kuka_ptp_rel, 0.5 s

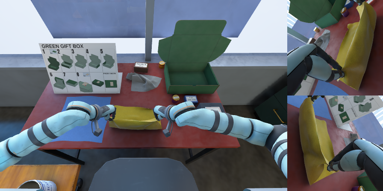R joints 34 44 -62 124 46 -78 65, 352 -69 905, -1 0 -100, 79 62 0, 0, tips 12 35 106, 14 45 106, 5 38 53. L joints 17 50 -41 127 52 -73 44, 356 149 905, 1 0 -100, -79 61 -1, 0, tips 13 -30 105, 15 -42 105, 5 -38 52. Torso joints 343. Base. Head 0 52. Camera 86 0 1464, 58 0 -81, 0 -100 0

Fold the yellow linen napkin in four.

R: PTP_REL {A1 2.76, A2 -0.99, A3 0.47, A4 -6.78, A5 1.75, A6 5.20, A7 -5.25}
L: PTP_REL {A1 5.40, A2 -1.05, A3 -0.88, A4 -8.61, A5 4.97, A6 4.52, A7 -7.47}
